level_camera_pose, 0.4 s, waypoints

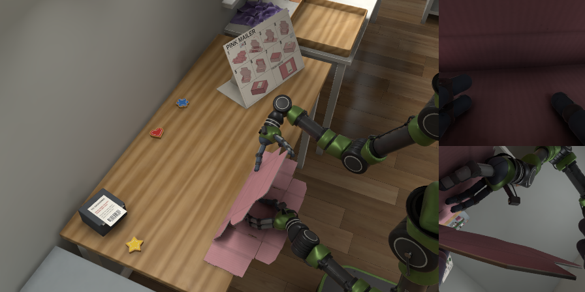R 199 1247 1046, 4 7 -100, 79 -62 -2, 126, tips 0 -73 147, 12 74 147, -12 74 147. L 135 1359 906, -83 23 51, 54 10 83, 80, tips 0 49 146, 12 -48 147, -12 -48 147. Base. Camera 2156, 0 75 67, 100 0 0
R550812511504507400579438498126t500500500i500500500m500500500 L534840477417523551554510583080t500500500i500500500m500500500 B500500500

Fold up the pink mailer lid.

R556817507506520402581442493126t500501500 L534841477418525551554510583080t500501500m500501501
